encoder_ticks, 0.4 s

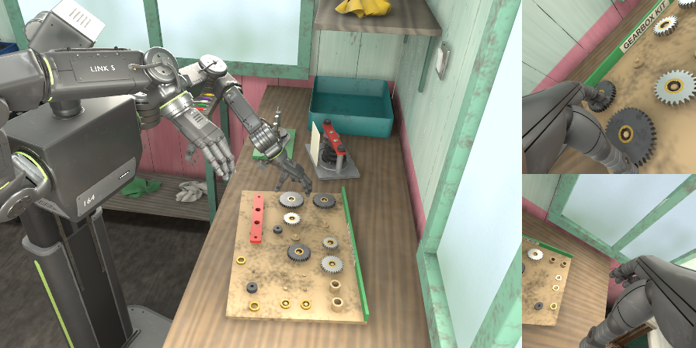R joints 153 17 -113 108 110 -69 82, 424 8 416, 0 0 -100, 100 0 0, 81, tips 13 -10 103, 18 89 104, 3 90 105, -11 90 102, -24 88 86. L joints 82 92 -108 118 40 -46 67, 431 436 60, 0 0 -100, -95 -31 0, 81, tips 13 11 103, 20 -89 104, 5 -89 105, -8 -33 56, -18 -33 50. Torso joints 748. Base. Camera 836 -567 883, -38 73 -57, 89 46 0
3786,2246,761,3282,3299,1260,2985,81,13,-10,103,18,89,104,3,90,105,-11,90,102,-24,88,86,2983,3096,818,3388,2508,1528,2815,81,13,11,103,20,-89,104,5,-89,105,-8,-33,56,-18,-33,50,748,0,0,2048

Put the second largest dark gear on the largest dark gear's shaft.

3786,2246,761,3282,3299,1260,2985,81,13,-10,103,18,89,104,3,90,105,-11,90,102,-24,88,86,2946,3065,790,3361,2435,1565,2887,81,13,10,104,20,-89,104,5,-90,105,-8,-33,56,-17,-33,49,748,0,0,2048
